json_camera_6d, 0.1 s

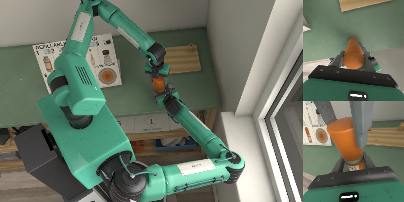R 43 -61 1486, -35 -47 81, 90 -40 16, 57. L 35 -103 1422, 8 52 85, 95 21 -22, 57. Base. Camera 1327, -8 -52 -85
{"right": {"position": [0.043, -0.061, 1.486], "rotation": [-0.250, -0.789, -0.562, 0.901, -0.402, 0.162], "gripper": 0.057}, "left": {"position": [0.035, -0.103, 1.422], "rotation": [0.296, -0.827, 0.478, 0.952, 0.214, -0.219], "gripper": 0.057}, "base": [0.000, 0.000, 0.000]}

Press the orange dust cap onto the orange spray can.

{"right": {"position": [0.043, -0.062, 1.486], "rotation": [-0.250, -0.789, -0.561, 0.901, -0.402, 0.163], "gripper": 0.047}, "left": {"position": [0.036, -0.104, 1.423], "rotation": [0.296, -0.826, 0.479, 0.952, 0.214, -0.220], "gripper": 0.044}, "base": [0.000, 0.000, -0.001]}
